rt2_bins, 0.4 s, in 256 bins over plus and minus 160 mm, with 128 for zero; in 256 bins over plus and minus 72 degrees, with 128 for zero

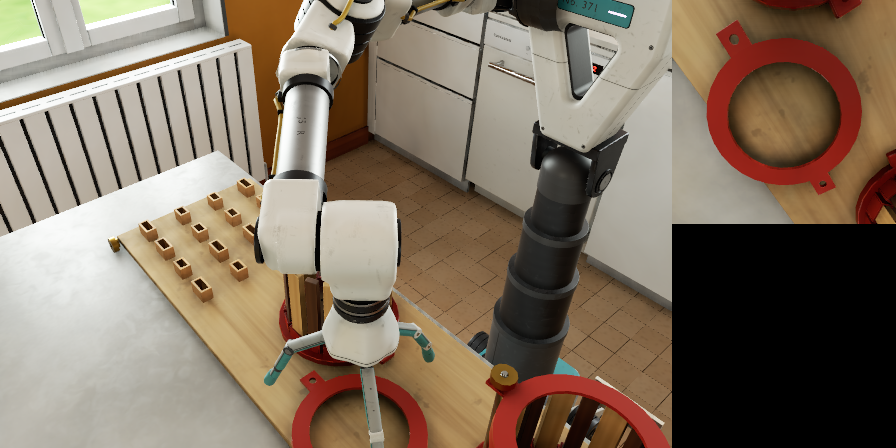R 609 116 965, 0 0 -100, -51 86 0, 175, tips 0 -125 183, 108 62 182, -107 62 182. Base. Camera 906 454 1635, -48 -61 -62, -78 63 -2

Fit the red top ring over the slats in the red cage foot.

0 128 128 108 129 128 127 0 128 139 133 118 123 134 138 123 135 128 128 128
